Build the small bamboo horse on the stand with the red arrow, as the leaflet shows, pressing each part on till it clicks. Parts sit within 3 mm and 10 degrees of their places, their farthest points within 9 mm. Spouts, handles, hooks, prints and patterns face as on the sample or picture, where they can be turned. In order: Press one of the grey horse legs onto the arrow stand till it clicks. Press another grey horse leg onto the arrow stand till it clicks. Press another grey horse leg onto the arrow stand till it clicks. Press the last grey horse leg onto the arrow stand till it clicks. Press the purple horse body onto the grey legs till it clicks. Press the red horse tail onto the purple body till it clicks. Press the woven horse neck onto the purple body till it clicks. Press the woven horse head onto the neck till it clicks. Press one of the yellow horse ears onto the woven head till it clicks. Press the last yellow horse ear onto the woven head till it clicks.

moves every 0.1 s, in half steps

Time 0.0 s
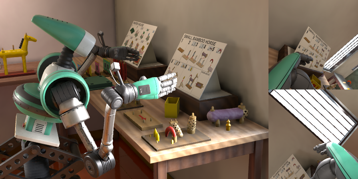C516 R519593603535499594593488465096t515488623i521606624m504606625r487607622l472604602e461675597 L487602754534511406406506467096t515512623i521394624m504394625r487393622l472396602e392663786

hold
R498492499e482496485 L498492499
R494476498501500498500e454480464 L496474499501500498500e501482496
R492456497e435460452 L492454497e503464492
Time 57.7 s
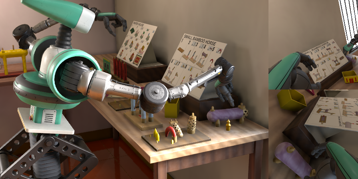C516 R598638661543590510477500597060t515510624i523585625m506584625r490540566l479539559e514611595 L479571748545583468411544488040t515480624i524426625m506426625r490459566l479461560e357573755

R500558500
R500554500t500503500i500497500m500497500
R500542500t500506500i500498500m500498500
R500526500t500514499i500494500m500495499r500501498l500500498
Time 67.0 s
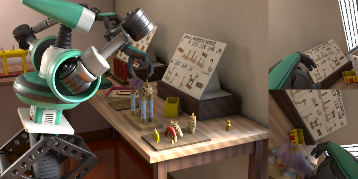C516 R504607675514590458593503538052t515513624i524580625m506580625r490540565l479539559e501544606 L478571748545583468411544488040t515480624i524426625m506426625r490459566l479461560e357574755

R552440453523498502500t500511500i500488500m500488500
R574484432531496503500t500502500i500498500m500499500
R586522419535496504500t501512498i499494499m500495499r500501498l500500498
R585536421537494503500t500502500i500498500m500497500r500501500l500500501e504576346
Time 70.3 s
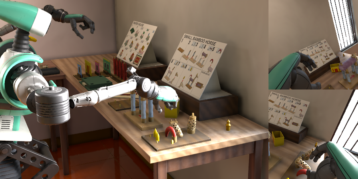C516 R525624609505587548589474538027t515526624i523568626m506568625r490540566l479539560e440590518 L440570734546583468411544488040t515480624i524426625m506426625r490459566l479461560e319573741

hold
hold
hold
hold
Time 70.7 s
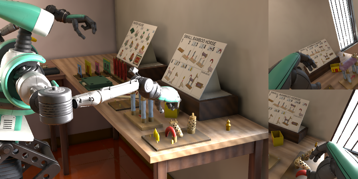C516 R526625609505587548589474538027t515526624i523568626m506568625r490540566l479539560e441590518 L441571734545583468411544488040t515480624i524426625m506426625r490459566l479461560e320573741

hold
hold
hold
hold
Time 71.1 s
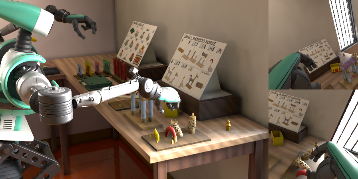C516 R527625609505587548589474538027t515526624i523568626m506568625r490540566l479539560e441590518 L441571734545583468411544488040t515480624i524426625m506426625r490459566l479461560e320573741

R500508500
R504520501
R511538504
R515550506
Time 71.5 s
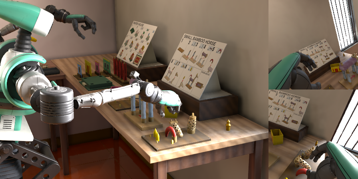C516 R528630610504587548589474538027t515526624i523568626m506568625r490540566l479539560e442590519 L441571734545583468411544488040t515480624i524426625m506426625r490459566l479461560e320573741

R517560506
R515562506
R515562506
R515560506t500502501i500496500m500497500
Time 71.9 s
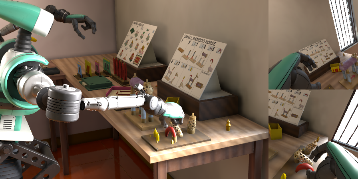C516 R531643611504587548589474538027t515526624i523568626m506568625r490540566l479539560e446590521 L441571734545583468411544488040t515480624i524426625m506426625r490459566l479461560e320573741

R511546504t500504501i500494500m500495500
R508530503t500505500m500495500
R504512501t500504499i500497499m500498499
Rt500508498i500496499m500496499r500501498l500500498
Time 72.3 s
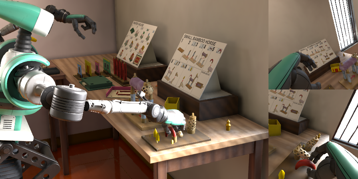C516 R533648612504587548589474538016t515531624i523562625m506563625r490540566l479539560e449590523 L441571734545583468411544488040t515480624i524426625m506426625r490459566l479461560e320573741

Rt500501500i501500500m500499500r500501500l501500500
Ri500498501m500499501r500500501
Rt500496501i500501500m500496501l500500501
hold
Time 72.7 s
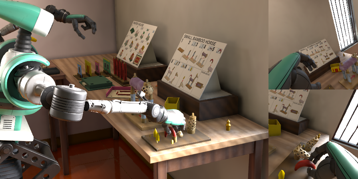C516 R533648612505587548589474538015t515531624i524561626m506560626r490540566l479539560e449590523 L441571734545583468411544488040t515480624i524426625m506426625r490459566l479461560e320573741

Rm500494499
Rm500494499
Rm500494500
Rt500505499i500499500m500500499
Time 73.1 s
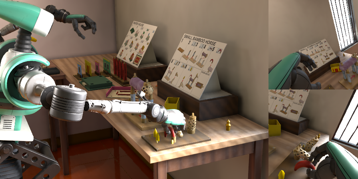C516 R533648612505587548589474538015t515529625i524562625m506554626r490540566l479539560e449590523 L441571734545583468411544488040t515480624i524426625m506426625r490459566l479461560e320573741

Rt500510497i499497499m500499498r500501498l500500498
Rt501513497i499495499m500498498r500500497l501500497
R500490500t500509498m500495498r500500497
R500476500m500493497r500500497l501501497
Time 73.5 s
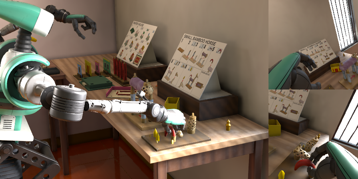C516 R533647611505587548589474538010t516533624i523560625m507557625r490540563l479539557e449590523 L441571734545583468411544488040t515480624i524426625m506426625r490459566l479461560e320573741

R500452500t499505498i500498499m499494497r500500497
R497432501r500500497l500500498
R496410505t499506498r500500497l500500498
R494396511m500496498l500500498
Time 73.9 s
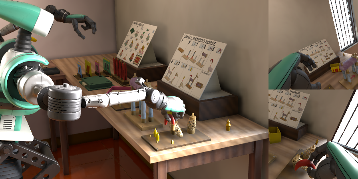C516 R532633612505587548589474538011t516532624i523560625m506556625r490540560l479540554e447589522 L441571734545583468411544488040t515480624i524426625m506426625r490459566l479461560e320573741

R490392520r500501497l500501498
R487394529500502500500
R481398544500504500500e515476510
R475404555500504500500r499501499l500501499e522470515
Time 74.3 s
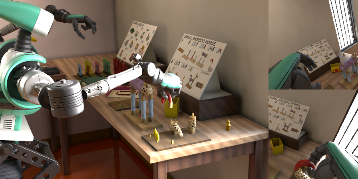C516 R529612619506587548590474536011t515532624i523560625m506556625r490541557l479541552e448586522 L441571734545583468411544488040t515480624i524426625m506426625r490459566l479461560e320573741

R469416567500504500500e530466524
R465430577500504500500e534464530 Le501500498
R461440588500506500500r500501499e537460537
R460452592500506500500e539458544
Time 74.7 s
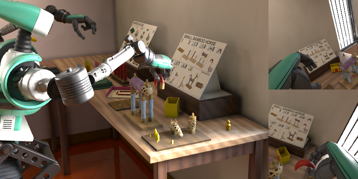C516 R522599634507588548591475533011t515532624i523560625m506556625r490542556l478541552e454579528 L441571734545583468411544488040t515480624i524426625m506426625r490459566l479461560e320573741

R456462597500506500500e540456549
R455472598500508500500e542452560
R454476602500508500500
R454482602500508500500
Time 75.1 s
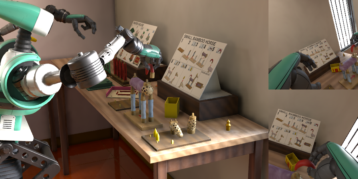C516 R513593654509588547592475529011t515532624i523560625m506556625r490542556l478541552e462570540 L441571734545583468411544488040t515480624i524426625m506426625r490459566l479461560e320573741

R454484602502506501500
R454484600503506499500e531456590
R454484600501508498500e524452596
R452484600500508500500e517454602
